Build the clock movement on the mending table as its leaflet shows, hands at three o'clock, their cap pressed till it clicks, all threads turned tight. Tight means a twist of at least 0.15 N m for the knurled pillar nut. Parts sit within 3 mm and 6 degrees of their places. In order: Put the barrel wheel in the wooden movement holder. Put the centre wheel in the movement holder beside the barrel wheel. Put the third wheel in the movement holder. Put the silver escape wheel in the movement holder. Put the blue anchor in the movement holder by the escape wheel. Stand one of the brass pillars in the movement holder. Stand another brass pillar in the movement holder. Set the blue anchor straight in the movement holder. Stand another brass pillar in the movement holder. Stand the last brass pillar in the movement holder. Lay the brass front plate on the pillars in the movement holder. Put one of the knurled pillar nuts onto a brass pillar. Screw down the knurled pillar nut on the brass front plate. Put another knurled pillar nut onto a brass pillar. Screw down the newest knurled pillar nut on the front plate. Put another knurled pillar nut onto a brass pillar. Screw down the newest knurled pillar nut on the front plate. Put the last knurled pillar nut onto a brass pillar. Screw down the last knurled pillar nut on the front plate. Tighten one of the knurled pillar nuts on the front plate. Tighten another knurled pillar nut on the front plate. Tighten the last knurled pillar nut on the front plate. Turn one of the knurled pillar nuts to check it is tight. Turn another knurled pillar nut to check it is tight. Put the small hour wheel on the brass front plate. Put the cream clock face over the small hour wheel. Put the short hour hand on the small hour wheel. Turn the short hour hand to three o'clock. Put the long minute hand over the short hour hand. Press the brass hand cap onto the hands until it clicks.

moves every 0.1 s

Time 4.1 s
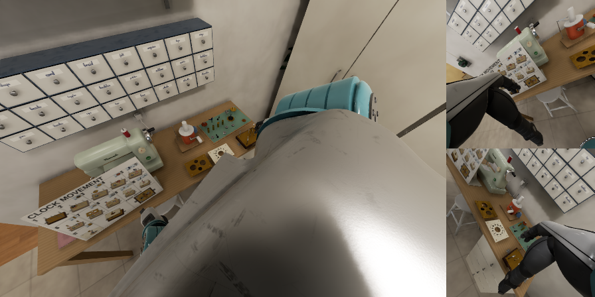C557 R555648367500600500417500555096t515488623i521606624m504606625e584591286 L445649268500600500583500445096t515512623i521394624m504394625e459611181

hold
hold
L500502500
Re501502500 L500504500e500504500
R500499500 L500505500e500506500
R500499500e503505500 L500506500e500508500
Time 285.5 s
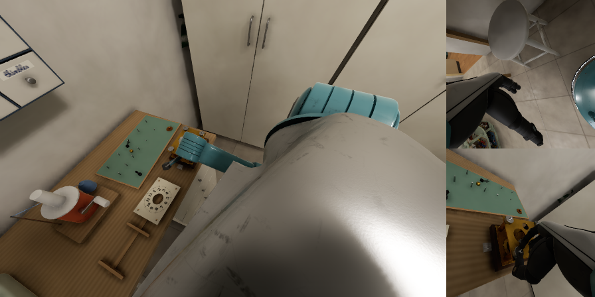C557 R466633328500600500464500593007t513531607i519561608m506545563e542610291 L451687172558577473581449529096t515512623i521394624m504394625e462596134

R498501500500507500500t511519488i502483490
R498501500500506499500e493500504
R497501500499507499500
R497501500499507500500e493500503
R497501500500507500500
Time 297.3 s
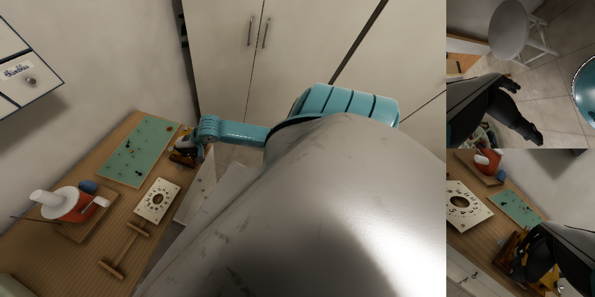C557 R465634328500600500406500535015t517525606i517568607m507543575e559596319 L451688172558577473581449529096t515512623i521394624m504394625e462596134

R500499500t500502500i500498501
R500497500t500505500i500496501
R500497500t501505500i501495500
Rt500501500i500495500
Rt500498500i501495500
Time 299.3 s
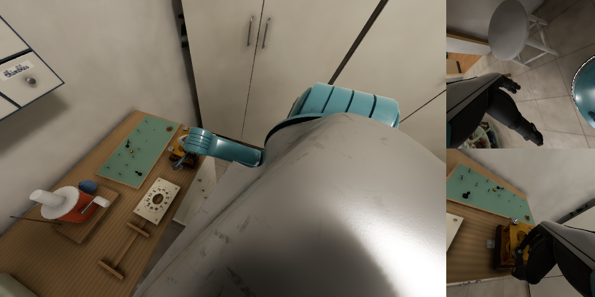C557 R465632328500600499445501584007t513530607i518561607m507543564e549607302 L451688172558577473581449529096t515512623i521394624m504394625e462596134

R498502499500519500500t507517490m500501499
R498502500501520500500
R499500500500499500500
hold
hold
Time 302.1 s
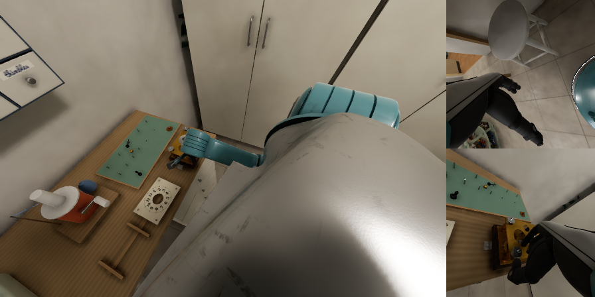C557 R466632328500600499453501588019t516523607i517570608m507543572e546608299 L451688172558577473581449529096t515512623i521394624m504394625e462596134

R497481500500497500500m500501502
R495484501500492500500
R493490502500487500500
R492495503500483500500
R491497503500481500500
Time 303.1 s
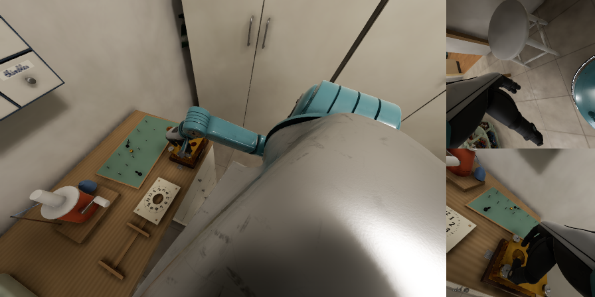C557 R458624331500600500413500550019t516523606i517570608m507544574e546603314 L451688172558577473581449529096t515512623i521394624m504394625e462596134

R491499503500481500500
R491499503500481500500
R491499504499481500500
R491499503499481500500
R491499503500481501500
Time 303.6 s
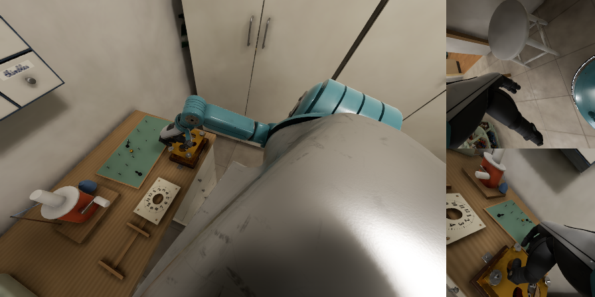C557 R453624332500600500401501517019t516523606i517570608m507544574e545597323 L451688172558577473581449529096t515512623i521394624m504394625e462596134

R491499503500481501500
R491499504500481500500
R490499504500481500500
R490499503500481500500
R491499503500481500500
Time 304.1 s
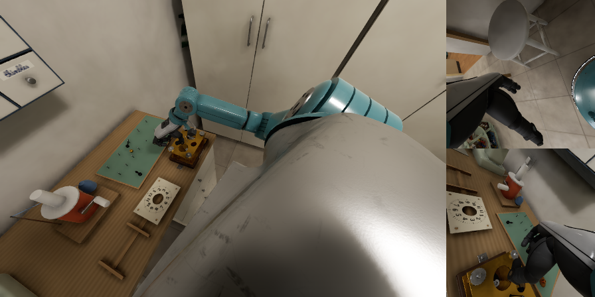C557 R448623334500600500402500482019t516523606i517570608m507544574e540592330 L451688172558577473581449529096t515512623i521394624m504394625e462596134

R492500503500481500500
R492502503500483501500
R493505502500486501500
R496509501500491500500
R498510500500495500500
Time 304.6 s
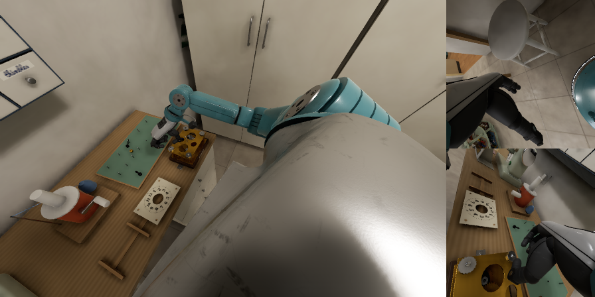C557 R445626335500600500409500458019t516523606i517570608m507544574e534590333 L451688172558577473581449529096t515512623i521394624m504394625e462596134

R499506500500498500500
hold
hold
Re498504496
Re494511488
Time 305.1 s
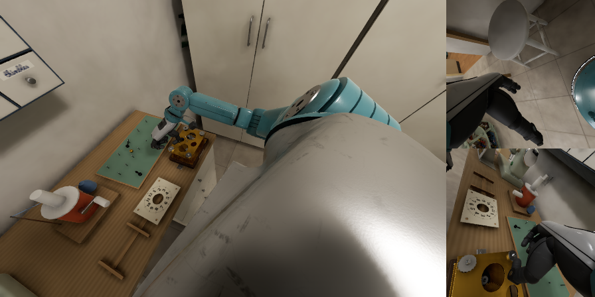C557 R444627335500600500410500457019t516523606i517570608m507544574e533591332 L451687172558577473581449529096t515512623i521394624m504394625e462596134

Re490517480
Re487518477
Re485517476
Re484514477
hold
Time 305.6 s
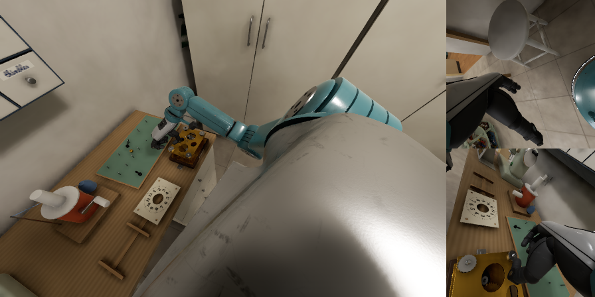C557 R444627335500600500410499457019t516523606i517570608m507544574e526599321 L451687172558577473581449529096t515512623i521394624m504394625e462596134

hold
hold
hold
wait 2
R501505501i500499500
R502511501t501504499i501496499m500500499
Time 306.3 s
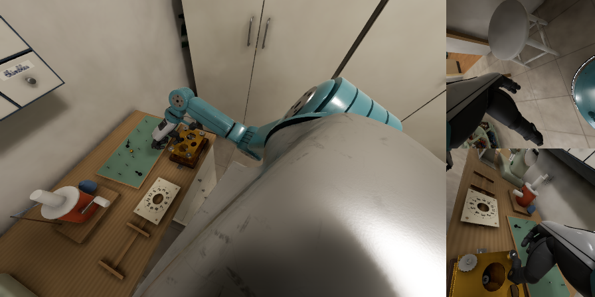C557 R444628335500600500410500457019t516523606i517570608m507544574e526600320 L451688172558577473581449529096t515512623i521394624m504394625e462596134

R502514500t501502500i500498500m499500500
R501513499t501504499i501497499e501504494
R500510500t501508498i501493497m500500497e500504494
R500508500t500499500i500499500m500500501
R500505500t500498501i499502501
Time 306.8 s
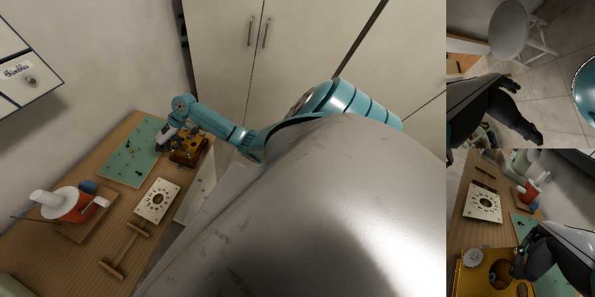C557 R445634335500600500410500457011t517528605i518565606m506544573e527601318 L451687172558577473581449529096t515512623i521394624m504394625e462596134

Ri499504502m500500502
Ri499504502
Rt500499501
Rt500501501i500499501
R500499500t500504501i500496501
R500497500t500505500
Ri500495500
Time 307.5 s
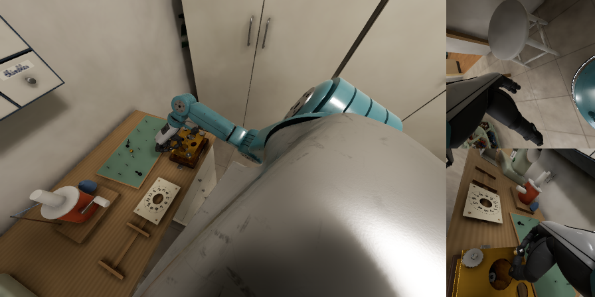C557 R445633335500600500410500457010t517529607i517565608m506544574e527601318 L451687172558577473581449529096t515512623i521394624m504394625e462596134

Ri501494500
Rt500500499i501496498
R500500500500501500500t501508496i502490494m500500497
R501500500500508500500t502515492i503484490
R501499500500515500500t502517492i503483490m500500497
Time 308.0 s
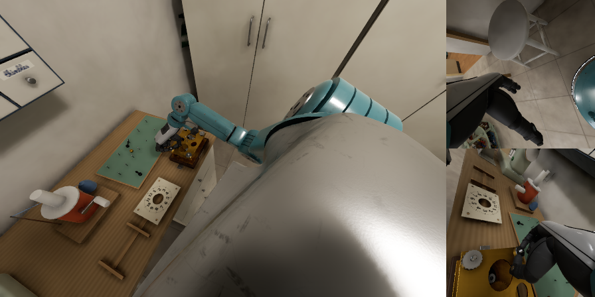C557 R445633335500600500409500459008t517530606i518563608m506544573e527602317 L451687172558577473581449529096t515512623i521394624m504394625e462596134

R501499500500518500500t502519491i504481490m500500497
R501499500500519500500i503481489m500500497
R501500499500519500500m500500497
R501500500500519500500t503518490i503481488m500500497
R501500500500519500500
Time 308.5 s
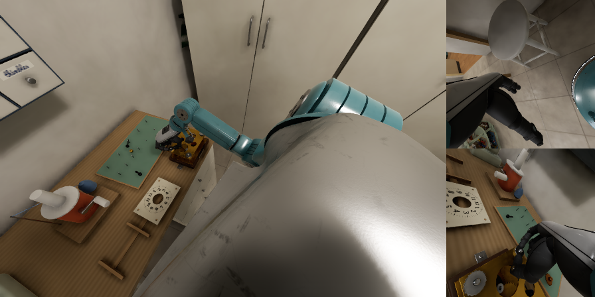C557 R445633336500600500400500494007t517531607i520563609m506544568e530605310 L451687172558577473581449529096t515512623i521394624m504394625e462596134

R501500500500520500500m500500497
R501500500500520500500
R500500500500519500500m500500497
R500500500500519500500
R500500500500519500500e501502492
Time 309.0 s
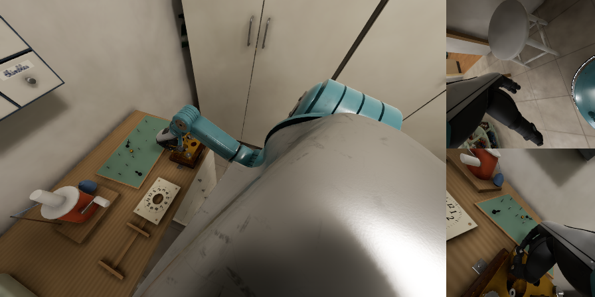C557 R445633335500600500404500529007t518531607i518563609m506544564e530608301 L451687172558577473581449529096t515512623i521394624m504394625e462596134

R500500500500519500500m500501499e504501498
R501500500500519500500e503500499
R501500501500519500500e500501498
R501500501500519500500e499500499
R500500501500520500500e497500500
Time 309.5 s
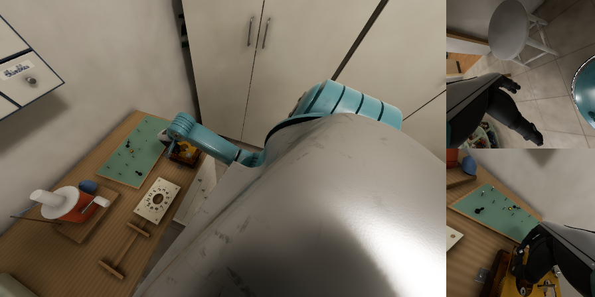C556 R446633335500600500418500557008t515531607i518563608m506545563e531609300 L451688172558577473581449529096t515512623i521394624m504394625e462596134

R500500500500520500500e496500501
R500500500500519500500e494500501
R500500500500519500500e493499501
R499500500500519500500t507519489i504482489e491498502
R499500499500519500500e490498503
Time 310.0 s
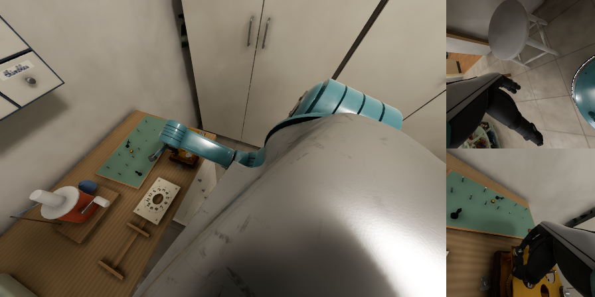C557 R446633336500600500445500583007t514531607i518561608m506545563e528608301 L451687172558577473581449529096t515512623i521394624m504394625e462596134

R499500499500520500500e489498503
R499500499500519500500e488497503
R498500499500514500500
R498500499500509500500e492498502
R498500499500507500500
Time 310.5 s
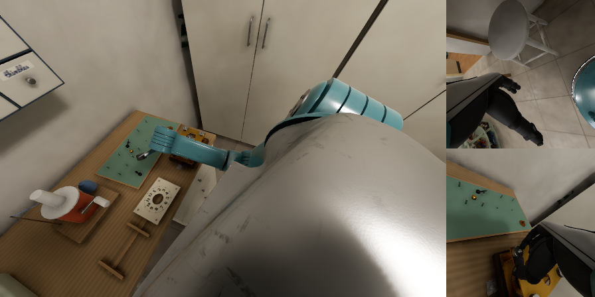C557 R446633335500600500468500595007t513531607i518561608m506545563e523607302 L451688172558577473581449529096t515512623i521394624m504394625e462596134

R498500500500507500500e493499502
R497500499499507500500
R497500499499507500500e493498502
R497500499500506500500
R497500499500506500500t510519488i503484490
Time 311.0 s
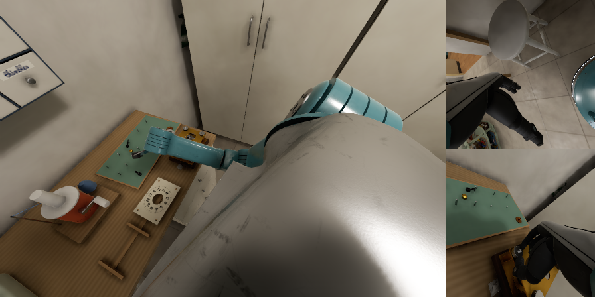C557 R447633335500600500481500598006t512531607i518561608m506545563e521607303 L450687172558577473581449529096t515512623i521394624m504394625e462596134

R497500499500506500500
R496500499500506500500
R494500499499506500500i501483489
R494500499499506500500
hold
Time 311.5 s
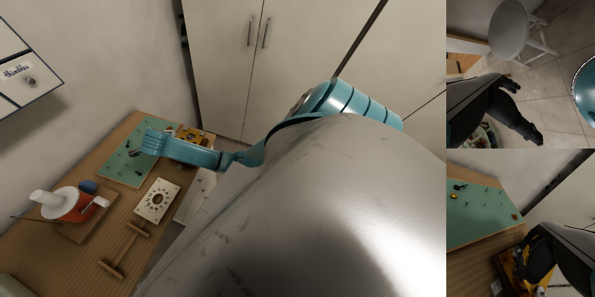C556 R447633335501600500493500600005t513532607i518560608m506545563e518607301 L450688172558577473581449529096t515512623i521394624m504394625e462596134

R495500500500501501500t510519488i503485491
R494500500
hold
R498501500500500500500t504517489i501483489
hold
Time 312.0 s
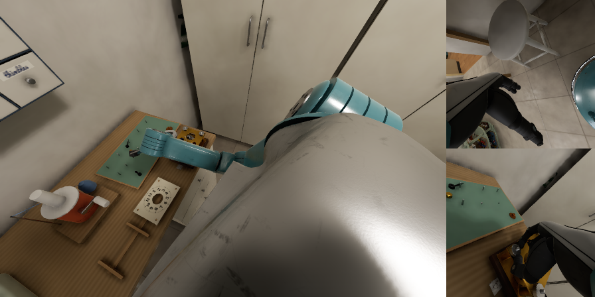C557 R448633335500600501495499600006t516532607i521561608m506545563e518607301 L450687172558577473581449529096t515512623i521394624m504394625e462596134

hold
hold
hold
R500500500500500500500
hold
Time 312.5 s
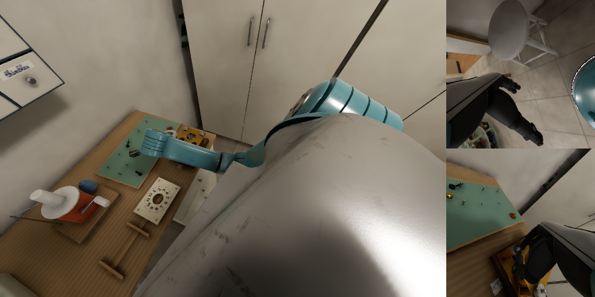C557 R448633335500600501496499600004t515532607i518560608m506545563e519607300 L451688172558577473581449529096t515512623i521394624m504394625e462596134

hold
hold
R500500500500500500500
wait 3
Rt502514492i503486492
Rt500506497i501494497
Rt500499500i500501500
hold
Rt500497500i499502500
Rt500497501i499503500
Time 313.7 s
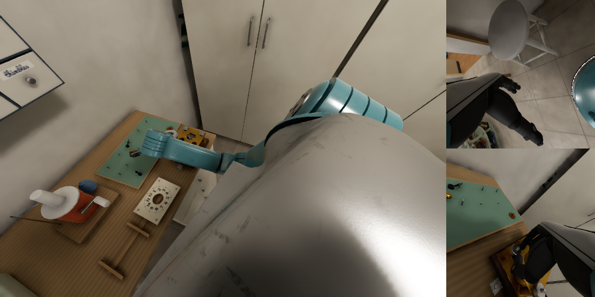C557 R448633335500600501496499600007t516531607i518561608m506545563e519607300 L451688172558577473581449529096t515512623i521394624m504394625e462596134

Rt500495500i499505500m500500501
Rt500495500i499506500m500499505
Rt501497499m500500506
Ri500503500m500500506
Rm500500506
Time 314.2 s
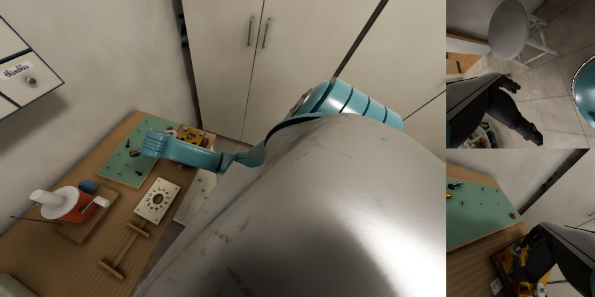C557 R448633335500600501496499600015t517526606i517568608m506544569e519607300 L451688172558577473581449529096t515512623i521394624m504394625e462596134

R496500500499495500500m500499505
R492500501499489500500m500499504
R493499501499485500500m500500502
R497499501500483500500
R500499500500482500500
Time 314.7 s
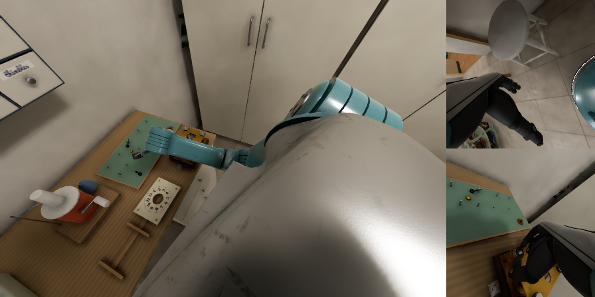C557 R446633335500600500473500596014t517526606i517568608m506543574e522607303 L451688172558577473581449529096t515512623i521394624m504394625e462596134

R500500500500481500500
R500500500500481500500
R500500501500482500500
R500500501500482500500
R500500500499481500500
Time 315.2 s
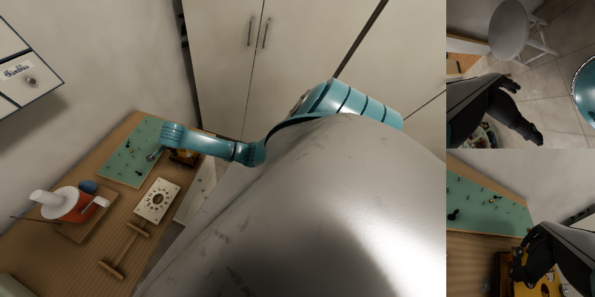C557 R446633335500600501442500582015t517526606i517568608m506544574e530605310 L451688172558577473581449529096t515512623i521394624m504394625e462596134

R500500500499481500500e515493517
R499500500500482501500
R499500501500482501500
R500501500500483500500
R500501501500485500500
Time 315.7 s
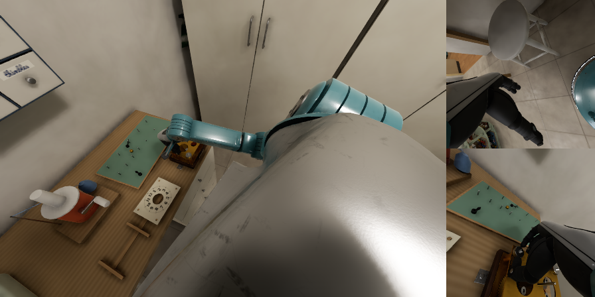C557 R446633336500600501421500561015t517526606i517568608m506544574e536602317 L451688172558577473581449529096t515512623i521394624m504394625e462596134

R500501500500489500500
R500502500500494500500
R500504500
R500504500
hold
hold
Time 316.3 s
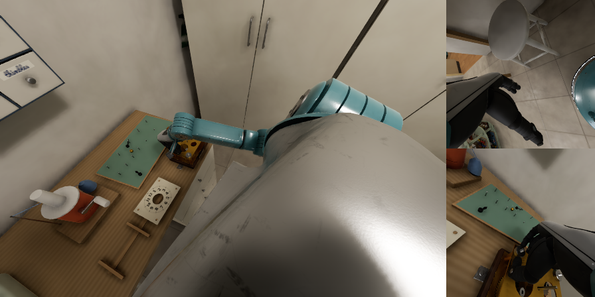C557 R446634336500600501415500552014t517526606i517568608m506544574e538600320 L451688172558577473581449529096t515512623i521394624m504394625e462596134

R500499500t501504501i500496500
R500497500i500495500
R500497500500500500500t500504500i500495500
Rt500501500i501495500
Rt500498499i500499499
R500500501500501500500t500505497i501493496m500500499
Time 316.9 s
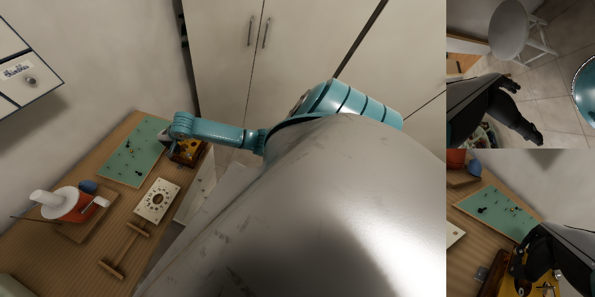C557 R446633335500600500414500552009t517529607i518563608m506544574e538600320 L451687172558577473581449529096t515512623i521394624m504394625e462596134

R500500500500508500500t501513494i502487493m500500497
R500499500500515500500t502518491i504483490
R500499500500518500500t502517492m500500497
R501500500500519500500t504519491i504482490m500500497
R501500500500520500500m500500497
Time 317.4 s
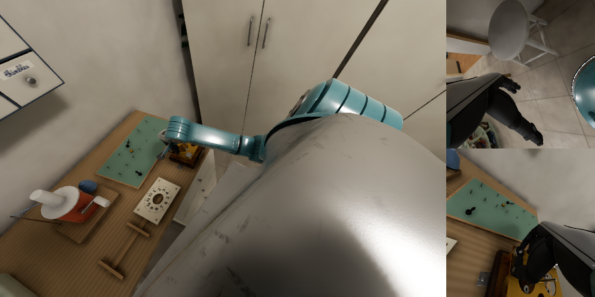C557 R446633335500600500429500571007t515530606i518562608m506544570e534603314 L451688172558577473581449529096t515512623i521394624m504394625e462596134

R500500500500520500500m500500497
R500500500500519500500t506519490m500500497
R500501500500519500500
R499501499500519500500m500500497
R499501499501519500500
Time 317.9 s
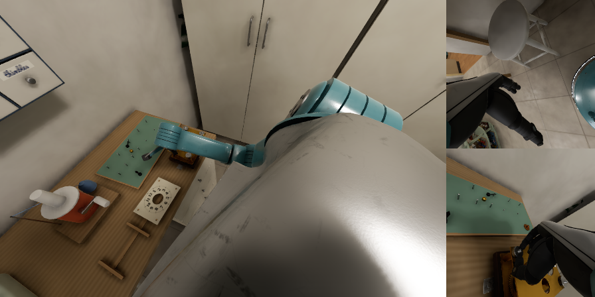C557 R446633336500600500458500591007t513530607i518561608m506544566e526606307 L451688172558577473581449529096t515512623i521394624m504394625e462596134

R499501499501519500500
R498501499500519500500t509519489m500501498e483500491
R498501499500515500500
R497501499500510500500
R497501499500507500500
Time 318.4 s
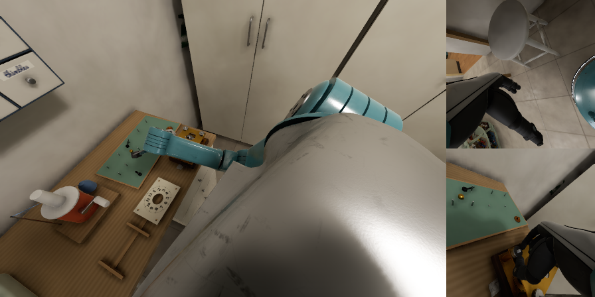C557 R447633336500600500485500599006t512531607i518560607m506545563e520607302 L450688172558577473581449529096t515512623i521394624m504394625e462596134

R496501499500506500500
R496501499500506500500
R496501499500505500500
R496501499500503500500
Rt510518488i503485491
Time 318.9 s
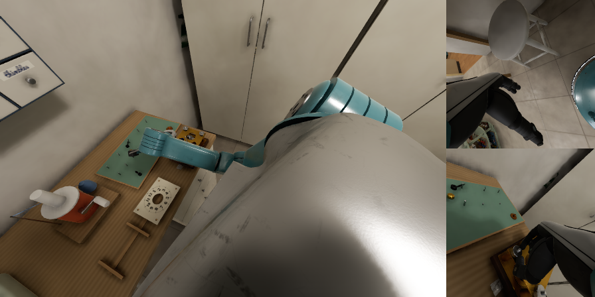C556 R447633335500600500495500600005t512532607i518560607m506545563e517607301 L450688172558577473581449529096t515512623i521394624m504394625e462596134

hold
hold
R498501500500500500500t506517490i502483490
R498501500
hold
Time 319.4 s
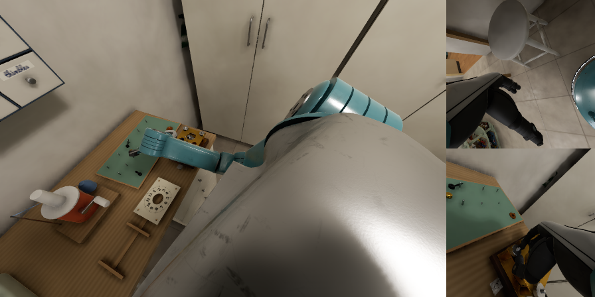C557 R448633335500600500496500600005t514533607i519560608m506545563e518607300 L451688172558577473581449529096t515512623i521394624m504394625e462596134

hold
R500500500500500500500
hold
hold
hold
R500500500500500500500
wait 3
Rt502516490
Rt501509496i502491495
Rt500501500i500499500
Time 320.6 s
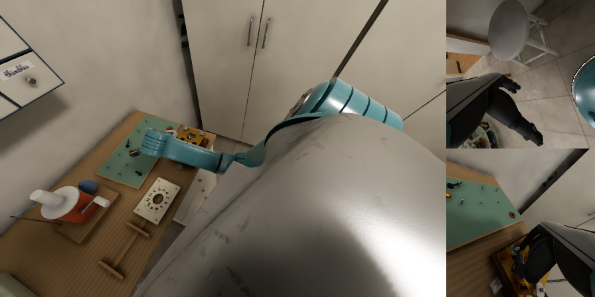C557 R449633335500600500497500600004t516533607i518559607m506545563e518607300 L451688172558577473581449529096t515512623i521394624m504394625e462596134

Rt500499500i500501500
Rt500498500i500502500
Rt500497501i499503500
Rt500496501i499503500
Rt500494500i499507500m500499504
Rt501496499m500500506
Rm500500507
